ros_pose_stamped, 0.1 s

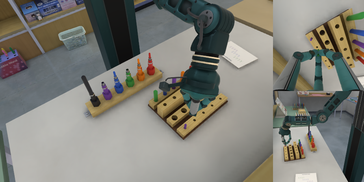R 577 -137 89, 1 0 -100, -53 85 -1, 2, tips 0 -10 152, 8 4 152, -7 4 152. Camera 746 -411 546, -56 31 -77, 59 80 -11
pose: {position: {x: 0.5772, y: -0.1366, z: 0.0886}, orientation: {x: -0.273, y: 0.962, z: -0.003, w: 0.003}}
gripper: {position: 0.0016}
thumb: {thumb_x: 0.0000, thumb_y: -0.0100, thumb_z: 0.1519}
index: {index_x: 0.0076, index_y: 0.0044, index_z: 0.1516}
middle: {middle_x: -0.0074, middle_y: 0.0042, middle_z: 0.1521}

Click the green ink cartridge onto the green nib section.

pose: {position: {x: 0.5460, y: -0.1439, z: 0.1191}, orientation: {x: -0.273, y: 0.962, z: -0.001, w: 0.001}}
gripper: {position: 0.0029}
thumb: {thumb_x: 0.0000, thumb_y: 0.0050, thumb_z: 0.1434}
index: {index_x: -0.0104, index_y: -0.0061, index_z: 0.1386}
middle: {middle_x: 0.0127, middle_y: -0.0073, middle_z: 0.1381}
